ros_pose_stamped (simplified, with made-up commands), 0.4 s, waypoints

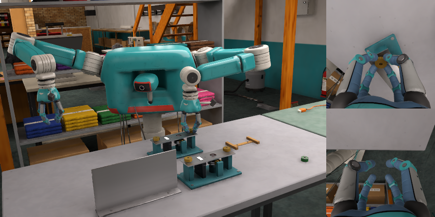R 419 -365 165, 0 1 -100, -32 -95 -1, 34, tips 0 -24 123, 24 0 123, 0 24 123, -24 0 123. L 382 167 87, -1 0 -100, 75 66 -1, 22, tips 0 17 124, 17 0 123, 0 -19 124, -19 0 123. Camera 1581 59 522, -96 0 -28, 1 100 -5
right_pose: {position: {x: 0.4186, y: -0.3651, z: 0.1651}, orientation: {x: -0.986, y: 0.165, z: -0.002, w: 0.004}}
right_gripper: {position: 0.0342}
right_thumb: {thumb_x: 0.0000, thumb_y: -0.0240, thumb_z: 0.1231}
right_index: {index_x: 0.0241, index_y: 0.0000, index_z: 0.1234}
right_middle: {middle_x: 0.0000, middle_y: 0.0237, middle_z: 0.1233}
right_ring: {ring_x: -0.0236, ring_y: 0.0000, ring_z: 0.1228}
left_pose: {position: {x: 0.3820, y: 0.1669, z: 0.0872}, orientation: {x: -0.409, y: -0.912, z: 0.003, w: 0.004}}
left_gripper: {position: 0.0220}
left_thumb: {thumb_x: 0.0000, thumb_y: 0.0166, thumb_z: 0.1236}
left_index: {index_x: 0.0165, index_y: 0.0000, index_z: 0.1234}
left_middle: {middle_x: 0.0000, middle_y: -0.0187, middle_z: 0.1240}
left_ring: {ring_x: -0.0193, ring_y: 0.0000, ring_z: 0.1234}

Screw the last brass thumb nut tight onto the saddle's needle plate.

right_pose: {position: {x: 0.4185, y: -0.3649, z: 0.1650}, orientation: {x: -0.986, y: 0.164, z: -0.002, w: 0.004}}
right_thumb: {thumb_x: 0.0000, thumb_y: -0.0238, thumb_z: 0.1230}
right_index: {index_x: 0.0246, index_y: 0.0000, index_z: 0.1235}
right_middle: {middle_x: 0.0000, middle_y: 0.0236, middle_z: 0.1233}
right_ring: {ring_x: -0.0241, ring_y: 0.0000, ring_z: 0.1232}
left_pose: {position: {x: 0.3813, y: 0.1668, z: 0.0867}, orientation: {x: -0.778, y: -0.628, z: 0.004, w: 0.001}}
left_gripper: {position: 0.0047}
left_thumb: {thumb_x: 0.0000, thumb_y: -0.0006, thumb_z: 0.1144}
left_index: {index_x: -0.0023, index_y: 0.0000, index_z: 0.1121}
left_middle: {middle_x: 0.0000, middle_y: 0.0045, middle_z: 0.1117}
left_ring: {ring_x: 0.0038, ring_y: 0.0000, ring_z: 0.1112}
